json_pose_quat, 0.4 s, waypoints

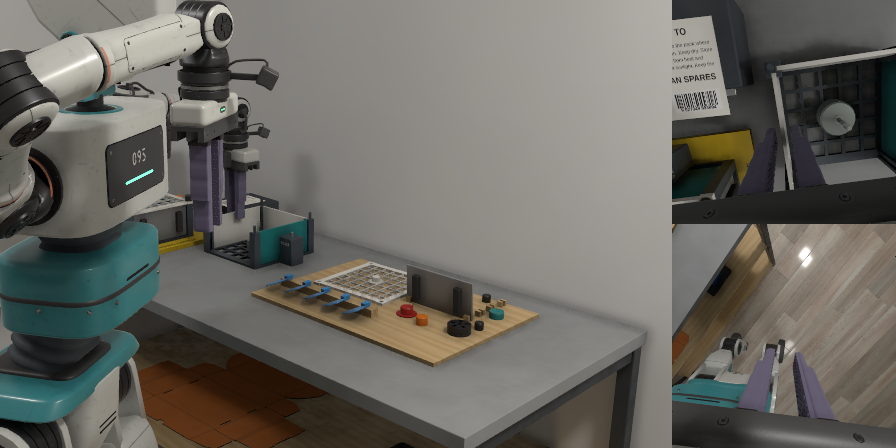R 330 -175 1189, 0 0 -100, 0 -100 0, 26. L 39 761 933, 0 0 -100, 86 -51 0, 20. Base. Camera 761 -1283 1521, -21 94 -27, 97 23 2
{"right": {"position": [0.330, -0.175, 1.189], "rotation": [0.000, 1.000, -0.001, 0.000], "gripper": 0.026}, "left": {"position": [0.039, 0.761, 0.933], "rotation": [0.001, -0.869, -0.494, -0.001], "gripper": 0.020}, "base": [0.000, 0.000, 0.000]}

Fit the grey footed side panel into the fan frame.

{"right": {"position": [0.330, -0.174, 1.189]}, "left": {"position": [0.042, 0.760, 0.967], "rotation": [0.001, -0.871, -0.491, -0.001]}}
